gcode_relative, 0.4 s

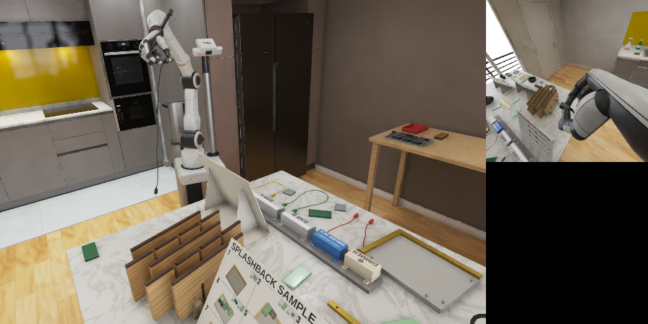R 429 -127 681, 53 35 -77, 55 -83 0, 0, tips 25 50 154, 26 80 156, 9 64 89, -14 61 79, -31 59 72. Base. Camera 1858 -243 795, -87 28 -40, 32 95 -4

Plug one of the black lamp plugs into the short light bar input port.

G91 G1 X-0.5 Y0.4 Z0.2 A0.0 B0.0 C0.0 S0.0
M100 (base) -27.1 116.9 -3.9
